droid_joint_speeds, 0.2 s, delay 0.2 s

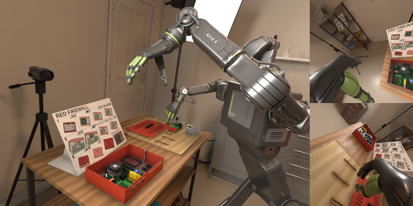R joints 92 122 -107 122 111 -45 -66, 269 -443 132, 18 -10 -98, 66 75 4, 20, tips 14 29 125, 24 64 125, 7 65 125, -10 40 66, -21 39 59. L joints 111 23 -69 72 71 -98 44, 577 120 479, 0 0 -100, -100 0 0, 96, tips 15 12 123, 21 -106 124, 4 -106 125, -13 -107 122, -28 -104 102. Torso joints 442. Base. Camera 708 723 568, -25 -93 -25, -97 23 11

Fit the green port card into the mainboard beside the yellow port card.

[0.23, 0.30, -0.16, -0.58, 0.23, -0.30, -0.80, 0.79, 0.000, 0.000, 0.000, 0.000, 0.000, 0.000, 0.000, 0.000, 0.000, 0.000, 0.000, 0.000, 0.000, 0.000, 0.000, -0.01, 0.01, 0.00, 0.02, 0.00, 0.01, 0.01, 0.00, 0.000, 0.000, 0.000, 0.000, 0.000, 0.000, 0.000, 0.000, 0.000, 0.000, 0.000, 0.000, 0.000, 0.000, 0.000, 0.008, 0.000, 0.000, 0.00]
